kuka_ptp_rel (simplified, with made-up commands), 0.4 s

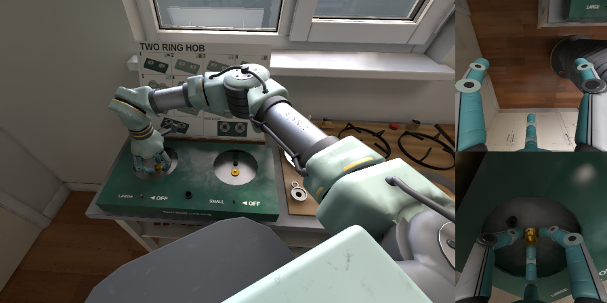R joints 88 7 -101 73 -118 95 54, 548 8 39, 0 -1 -100, -96 27 0, 31, tips 0 -24 147, 20 12 146, -21 12 146. L joints 125 64 -104 106 -117 129 -93, 419 371 285, 0 0 -100, 0 -100 0, 142, tips 0 82 147, 71 -41 147, -71 -41 147. Torso joints 306. Base. Head -25 49. Camera 97 -31 558, 59 -28 -75, -43 -90 0

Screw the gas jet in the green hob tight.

R: PTP_REL {A1 -0.36, A2 0.30, A3 0.62, A4 0.31, A5 -0.56, A6 0.08, A7 4.06}
R: GRIP(5.4)
R: SET_thumb({thumb_x 0.0, thumb_y 8.1, thumb_z 0.1})
R: SET_index({index_x -4.8, index_y -2.4, index_z 0.1})
R: SET_middle({middle_x 4.8, middle_y -3.5, middle_z 0.1})
